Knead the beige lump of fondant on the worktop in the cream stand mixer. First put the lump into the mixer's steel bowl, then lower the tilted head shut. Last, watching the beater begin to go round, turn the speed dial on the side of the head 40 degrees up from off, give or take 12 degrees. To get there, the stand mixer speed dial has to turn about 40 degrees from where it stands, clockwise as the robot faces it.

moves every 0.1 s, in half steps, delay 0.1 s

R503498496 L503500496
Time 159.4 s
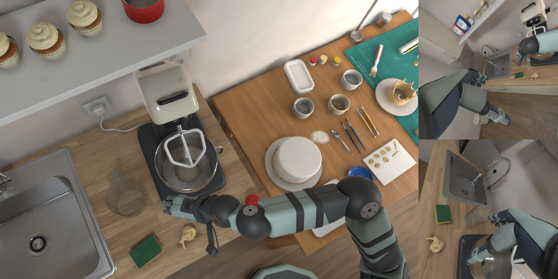C569 R490719281501600500405501530080t513490603i518589604m503590605r489590602e582664281 L538633218499600500595500470081t513510603i518411604m503411605r489410602e575648167

R503506496m500499500
R503520494500502500500
R503542492500504500500t500502500i500499500r500498500
R504564488500506500500t500508502i500496501m500498500r500496500
R504584486500506500500t500501500i500499500r500499500
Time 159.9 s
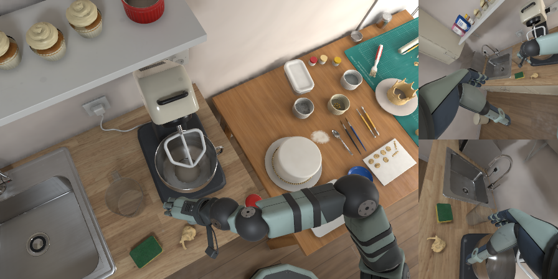C569 R490725280501600500405501532080t513491604i518588605m503589605r489589602e581665282 L538633218500600500595500470081t513510603i518411604m503411605r489410602e575648167

R506598485500508500500t500503501i500497501m500499500r500497500
R506608485500508502500t500509501i500494501m500498500r500496500
R507610483500508502500t500503500i500496500r500499500
R505602483500508500500i500499500m500499500r500498500
R504590485500508500500t500504500i500498500m500497500e463542502
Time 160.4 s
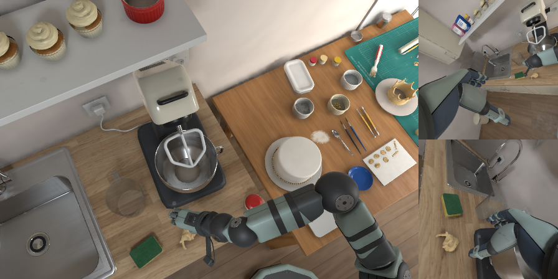C569 R492752277500600500408500538072t513499605i518582605m503586605r490585602e576673286 L538633218500600500595500470081t513510603i518411604m503411605r489410602e575648167

R504570486t500498500i500501500m500497500e471538504
R506548491500504500500m500497500e480528501
R505524495
R503510496
hold
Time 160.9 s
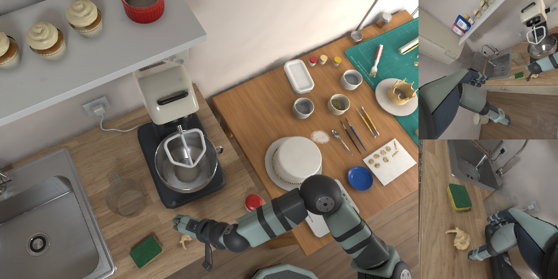C569 R492766275500600500409501542074t512496605i518583605m503583605r490583602e570681286 L538633218500600500595500470081t513510603i518411604m503411605r489410602e575648168

hold
hold
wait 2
R503494496
hold
hold
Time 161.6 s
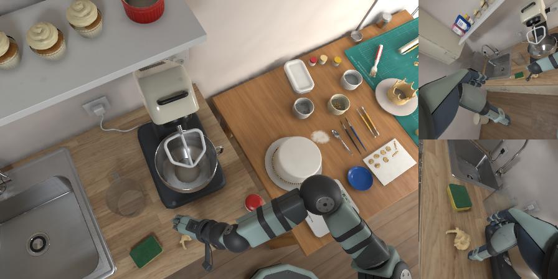C569 R492766275500600500409501542074t512496605i518583605m503583605r490583602e569681286 L538633218500600500595500470081t513510603i518411604m503411605r489410602e575648168

hold
R500512498r500499500
R500526498t500505501i500497501m500498500r500497500
R500542498t500501500i500499500r500499500
R500550500t500501500m500499500r500497500
R500554502t500504500i500498500m500499500
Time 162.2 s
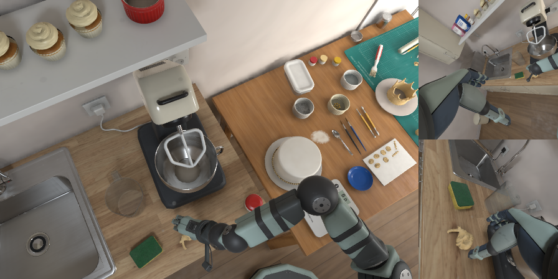C569 R492771275501600500409501542070t513498605i518581606m503582605r490582602e568683286 L538633218500600500595500470081t513510603i518411604m503411605r489410602e575648168

R498556502t500501500i500499500m500497500r500497500
R498556500t500501500i500498500m500499500r500498500
R500554500t500502500i500498500m500498500r500497500
R500546498t500499500i500501500r500499500
R500534500t500502500i500498500m500497500r500499500
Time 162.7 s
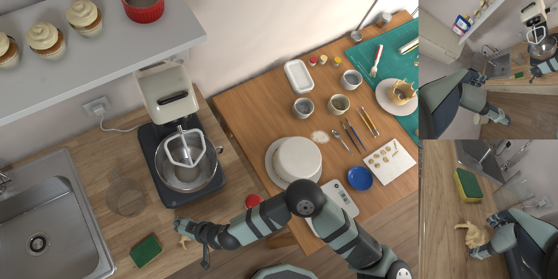C569 R491786276501600500409501542066t513500605i518579606m503580605r490578602e563692286 L538633218500600500595500470081t513510603i518411604m503411605r489410602e575648168

R500516498i500499500m500499500
Rt500506500i500496500m500498500
Rt500499499i500500499
Rt500499500i500500499r500498500
R502498498t500504500i500497500m500496500r500494500
Rt500502500m500497500r500497500
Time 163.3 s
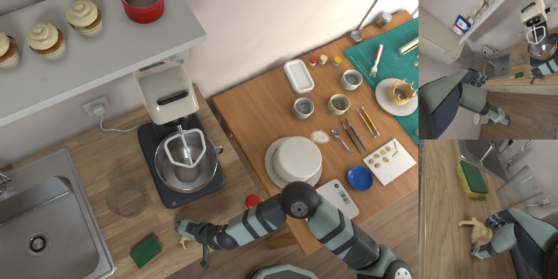C569 R491790276500600500409501542062t513502605i518577605m503577605r490577602e562695286 L538633218500600500595500470081t513510603i518411604m503411605r489410602e575648168

Rt500503499i500494500m500495500r500495500
Rt500503500i500495500m500495500r500495500
Rt500504500i500495500m500495500
Rt500505500i500495500m500495500r500495500
Rt500504500i500495500m500495500r500495500
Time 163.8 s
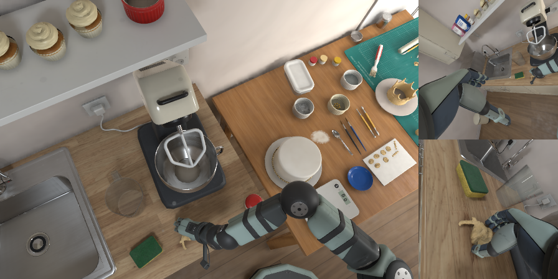C569 R491790276500600500409501542050t513507605i517570605m504570605r490569602e562695286 L538633218500600500595500470081t513510603i518411604m503411605r489410602e575648168

Rt500504500i500495500m500495500r500495500
Rt500504500i500495500m500495500r500495500
Rt500504500i500495500m500495500r500495500
Rt500504500i500495500m500495500r500495500
Rt500505500i500495500m500494500r500495500
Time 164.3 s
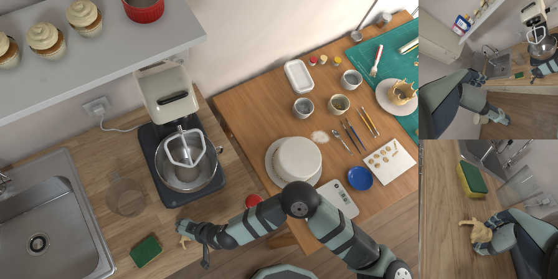C569 R491790276500600500409501542039t513511605i517563605m504565606r490562602e562695286 L538633218500600500595500470081t513510603i518411604m503411605r489410602e575648168

Ri500495500m500494500r500495500
Rt500506500i500495500m500494500r500495500
Rt500501500i500494500m500493499r500495500
Ri500494500m500492499r500495500
Ri500493500r500495500
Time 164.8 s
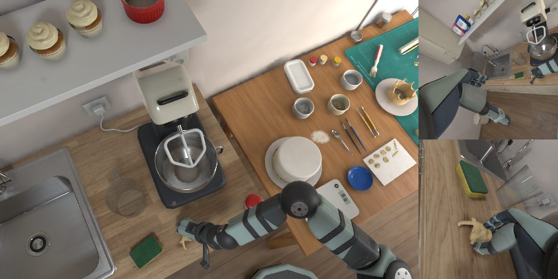C569 R491790276500600500409500542036t513511605i518559606m503560606r490555602e562695286 L538633218500600500595500470081t513510603i518411604m503411605r489410602e575648168

Ri500492499m500493499r500495500
Rt500502499i500492499m500493499r500494500
Ri500491499m500493499r500494500
Rt500502500m500493499r500494500
Ri500492499m500493499r500494499
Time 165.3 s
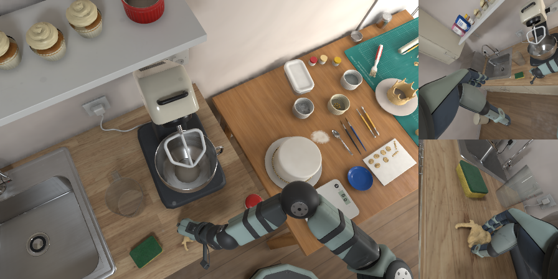C569 R491790276500600500409501542034t513505604i518551606m503554606r490548603e562695286 L538633218500600500595500470081t513510603i518411604m503411605r489410602e575648168

Ri500492499m500493499r500493499
Rt500504500i500492499m500493499r500494499
Rt500504500i500492498m500493499r500495500
Rt499504500i499492498m500492499
Ri499497499m501492499
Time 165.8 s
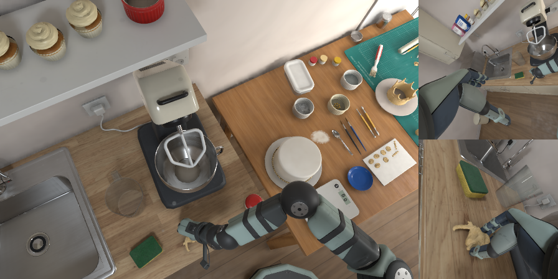C569 R491790276500600500409500542032t513501604i518545606m503548607r489541603e562695286 L538633218500600500595500470081t513510603i518411604m503411605r489410602e575648168

Rt499504500
Rt499509500i499495498m501496497
R503498496t500512500i499493498m500495497
R503486494t500513500m500495497
R503470492
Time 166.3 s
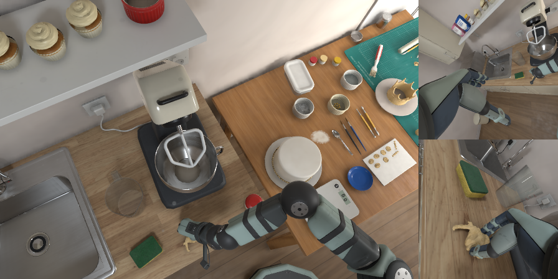C569 R491790276501600500409501542029t514502604i517543606m503545607r489539603e562695286 L538633218500600500595500470081t513510603i518411604m503411605r489410602e575648168

R504446490i500493498m501494498e512474502
R506434489t499514500i500492497m501492498e518466503
R506438489
R504454490t500515499m500492497
R503476494
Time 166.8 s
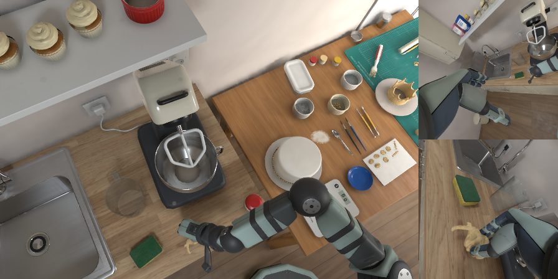C569 R492777274500600500409500542025t513503604i518539604m504543607r489539603e565688286 L538633218499600500595500470081t513510603i518411604m503411605r489410602e575648167

Rt500515499i499495498
R500498498t500515499 L501500496
Rt500515499
hold
R505498497
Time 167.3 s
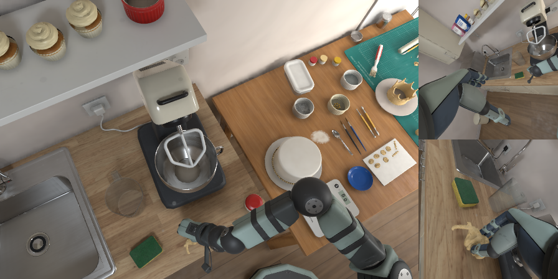C569 R492775274500600500409501542022t513505604i518539604m503542607r489539603e566686286 L538633218500600500595500470081t513510603i518411604m503411605r489410602e575648167

R513494492500500502500
R526490488498498502500
R549480485495496503500t500514499
R569470487493496505500
R585456503493496505500
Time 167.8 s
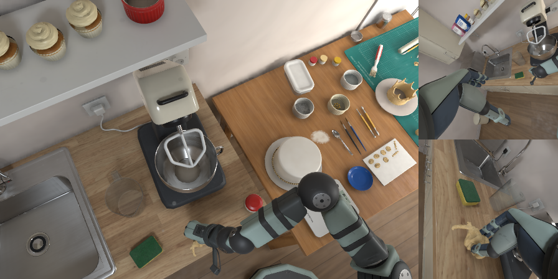C569 R499773272499600497408500540021t513506604i518539604m503542607r489539603e570684289 L537633218500600500595500470081t513510603i518411604m503411605r489410602e575648167

R592444521491496505500
R589436540491496505500e625498568
R581434553491494505500t500514499
R571434564493494505500
R562434570493496503500
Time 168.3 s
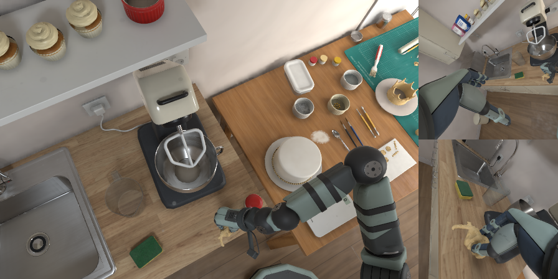C569 R520758281494599490407498536020t514507604i518539604m503542607r489539603e598681304 L538633218500600500595500470081t513510603i518411604m503411605r489410602e575648167

R553436575493496503500e610566536
R546436580493496503500e588588532
R539436585493496505500e561586522
R532438592493496505500e539564512
R519440596493496505500e515532504
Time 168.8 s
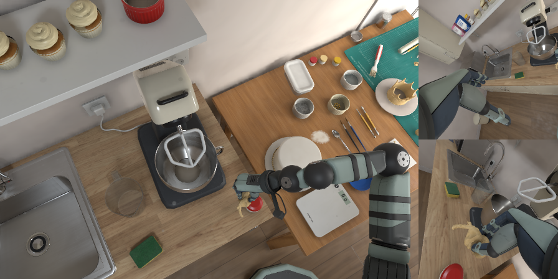C569 R533742302490598482406496533019t514508604i518538604m503542607r489539603e625699313 L538633218500600500595500470081t513510603i518411604m503411605r489410602e574648167

R505446598491494503500
R482452598491494505500
R461462595493494505500
R434480583493496505500
R415496565493496505500
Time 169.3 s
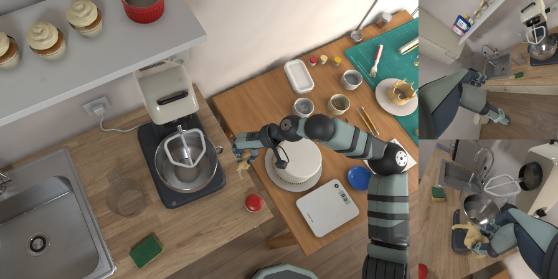C569 R529730327487596474404495528018t514509604i518538604m503541607r489539603e622697313 L538633218499600500595500470081t513510603i518411604m503411605r489410602e574648167

R402512545493496505500
R397522526493498505500
R408542506496500501500
R427560488498500498500
R447574477499502492500
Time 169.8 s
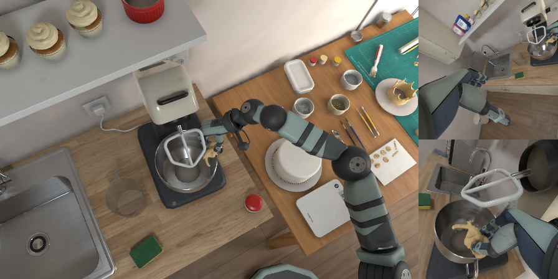C569 R504737335487594468403495526018t514509604i518538604m503541607r489539603e596691308 L537633218500600500595500470081t513510603i518411604m503411605r489410602e575648167

R462584472500504488500
R470588469502504486500
R472586471502504486500
R473574476502504486500t499512499
R479564478500504488500
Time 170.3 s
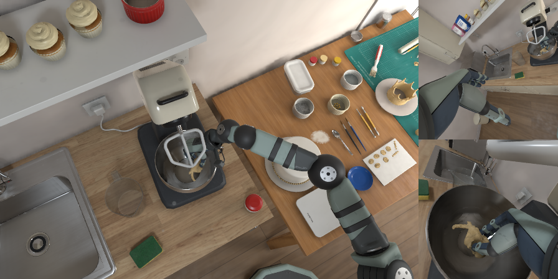C569 R495759329497595468404506528018t514509604i518538604m503541607r489539603e582699305 L538633218499600500595500470081t513510603i518411604m503411605r489410602e575648167

R481554481500504490500
R485552481502502490500t500512499
R486544484502502490500
R490534486501502492500
R495518491t500508500i500504501m500503500r499507501
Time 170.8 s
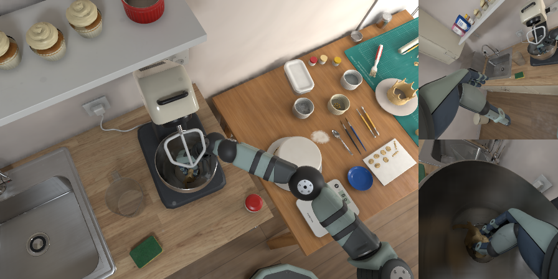C569 R490773325505595468406515531017t513510604i518538604m503541607r489539603e571706299 L538633218500600500595500470081t513510603i518411604m503411605r489410602e575648167

Rt499499500i502524504m500521501r498521502
Rt499493500i501533502m500529500r500532501
Rt499490500i500531500m501529498r500527499
Rt500492500i498519498m501517498r502516498
Ri498511498m501509498r501509498
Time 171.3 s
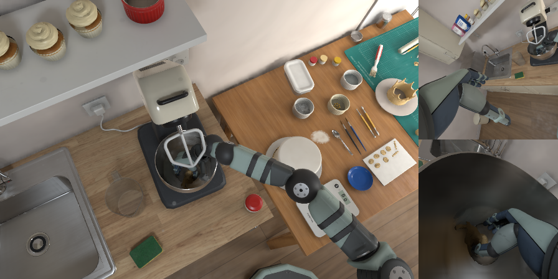C569 R489775325506595469406516531053t512504605i519569607m503571606r488569604e569708297 L538633218500600500595500470081t513510603i518411604m503411605r489410602e575648167

Rm500504499r501506499
Ri500503499
hold
hold
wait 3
R505498495
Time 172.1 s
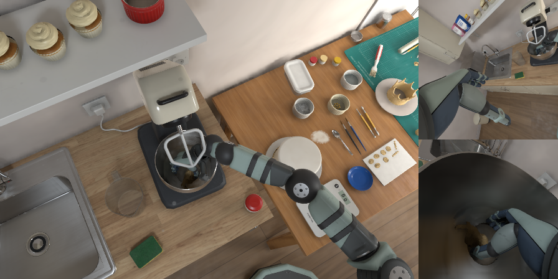C569 R489775325506595469406516531062t513502605i518577605m503577605r490577602e569708297 L538633218500600500595500470081t513510603i518411604m503411605r489410602e575648167

hold
hold
hold
R506484501500500502500
R512470504499498506500
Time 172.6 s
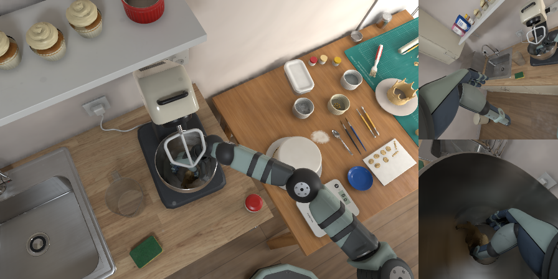C569 R489775325506595469406516531062t513502605i518577605m503577605r490577602e569708298 L538633218500600500595500470081t513510603i518411604m503411605r489410602e575648167

R521448509500498510500
R528432515500498512500
R533416519499498516500
R535408522499496518500
R537400524499496518500e548470518
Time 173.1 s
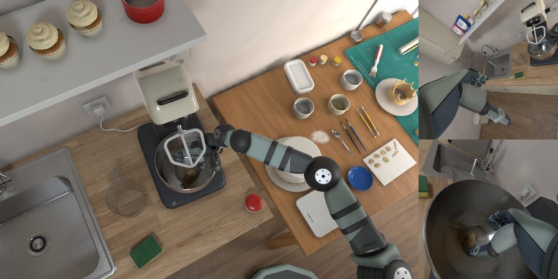C569 R495759329496595468404506529062t513502605i518577605m503577605r490577602e580700304 L538633218500600500595500470081t513510603i518411604m503411605r489410602e575648167

R537398524499496516500e543474513
R532396517499496516500
R524398504500498512500
R507406469501502508500t500501500i500499500m500499500
R492414436504504503500m500498500r500499500
